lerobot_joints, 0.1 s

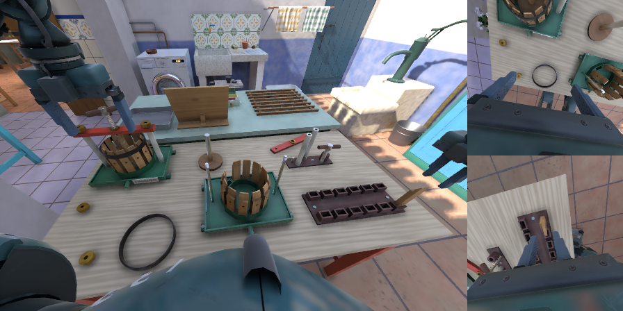R joints 120 73 -123 81 -81 88 -98, 448 -510 174, -1 -1 -100, -97 -25 1, 31. L joints 146 67 -124 110 -64 103 -125, 369 337 319, -2 1 -100, 26 -96 -2, 110. Torso joints 336. Base. Head 7 43. Camera 112 10 510, 73 9 -68, 12 -99 0
{"right_j1.pos": 119.7, "right_j2.pos": 72.6, "right_j3.pos": -123.2, "right_j4.pos": 81.2, "right_j5.pos": -81.1, "right_j6.pos": 87.5, "right_j7.pos": -98.5, "right_grip.pos": 28, "left_j1.pos": 146.3, "left_j2.pos": 66.8, "left_j3.pos": -123.6, "left_j4.pos": 110.1, "left_j5.pos": -64.4, "left_j6.pos": 102.5, "left_j7.pos": -125.1, "left_grip.pos": 100, "t1.pos": 336.4, "forward.pos": 0.0, "left.pos": 0.0, "turn_left.pos": 0.0, "pan.pos": 7.1, "tilt.pos": 42.9}

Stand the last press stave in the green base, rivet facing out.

{"right_j1.pos": 119.6, "right_j2.pos": 72.3, "right_j3.pos": -124.3, "right_j4.pos": 80.6, "right_j5.pos": -80.9, "right_j6.pos": 86.3, "right_j7.pos": -99.7, "right_grip.pos": 28, "left_j1.pos": 146.4, "left_j2.pos": 66.7, "left_j3.pos": -123.6, "left_j4.pos": 110.0, "left_j5.pos": -64.3, "left_j6.pos": 102.6, "left_j7.pos": -125.2, "left_grip.pos": 100, "t1.pos": 335.7, "forward.pos": -0.1, "left.pos": -0.1, "turn_left.pos": 0.0, "pan.pos": 7.1, "tilt.pos": 42.9}
